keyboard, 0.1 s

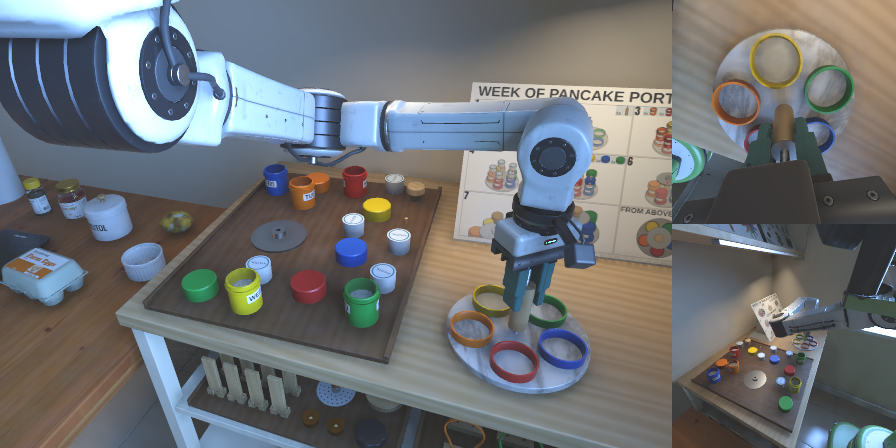R 239 446 496, 0 100 0, 95 0 30, 25. Base. Camera 531, -3 54 84, 100 5 0

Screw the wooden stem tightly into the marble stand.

> f3 x25
